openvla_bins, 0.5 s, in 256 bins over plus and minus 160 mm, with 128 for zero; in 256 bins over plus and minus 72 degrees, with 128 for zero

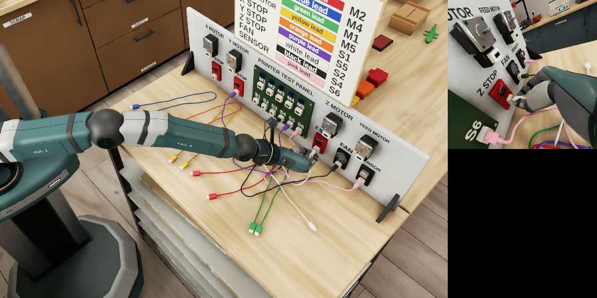R 261 14 1199, 61 -22 76, 67 66 -35, 0, tips 13 39 124, 16 59 127, 7 45 63. Base. Camera 1009, -1 -62 -78

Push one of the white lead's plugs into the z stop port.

128 126 131 133 126 132 0 130 135 123 130 120 122 128 128 128 128 128 128
